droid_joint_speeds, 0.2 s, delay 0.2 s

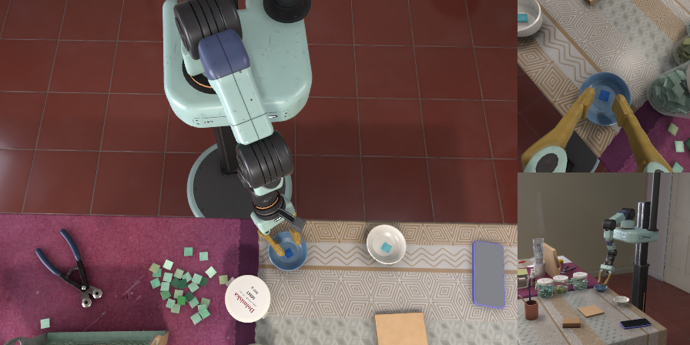R joints -18 98 104 -7 -59 -4, 334 117 57, 52 29 -80, 48 -88 0, 30. Torso joints 885. Camera 472 42 1006, -32 2 -95, 9 100 0

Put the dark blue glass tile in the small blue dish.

[0.47, -0.36, 0.71, -0.50, -0.20, -0.55, 0.70, 0.000]
